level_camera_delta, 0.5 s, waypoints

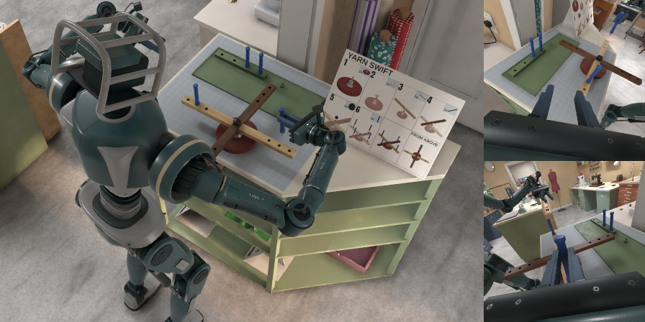R 141 1390 1172, -70 24 67, 70 4 71, 13. L -276 1373 1486, 81 56 -17, -21 1 -98, 38. Base. Camera 1598, 1 81 58, 100 -1 0

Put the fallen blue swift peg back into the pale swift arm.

R503535485516495511498 L500500500 B500500500
